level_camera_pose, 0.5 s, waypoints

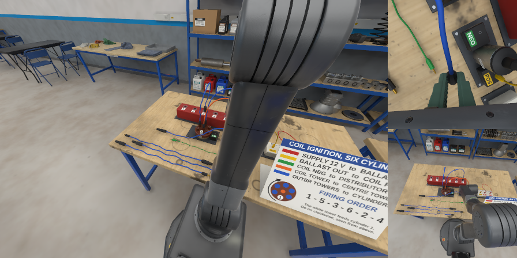R 235 522 454, 4 98 20, 67 -17 72, 13. Base. Head 22 44. Camera 658, 0 70 72, 100 0 0
R559630363504598520567483572013 B500500500 E500500

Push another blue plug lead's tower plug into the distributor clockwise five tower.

R539620385472581551585496553000
